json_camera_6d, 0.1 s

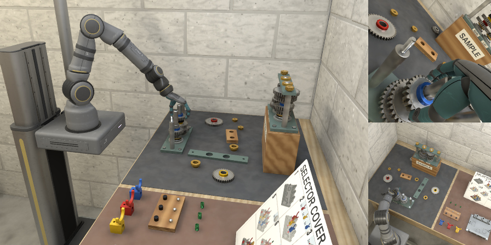R -22 -32 1403, 0 91 41, 98 8 -19, 54, tips 13 6 105, 20 73 105, 6 72 105. Base. Camera 1478, 0 -91 -41
{"arm": {"position": [-0.022, -0.032, 1.403], "rotation": [0.206, -0.398, 0.894, 0.978, 0.085, -0.188], "gripper": 0.054, "thumb": [0.013, 0.006, 0.105], "index": [0.020, 0.073, 0.105], "middle": [0.006, 0.072, 0.105]}, "base": [0.000, 0.000, 0.000]}

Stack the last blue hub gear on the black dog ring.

{"arm": {"position": [-0.023, -0.032, 1.403], "rotation": [0.207, -0.397, 0.894, 0.978, 0.085, -0.189], "gripper": 0.042, "thumb": [0.013, 0.005, 0.105], "index": [0.020, 0.073, 0.105], "middle": [0.006, 0.072, 0.105]}, "base": [0.000, 0.000, 0.000]}
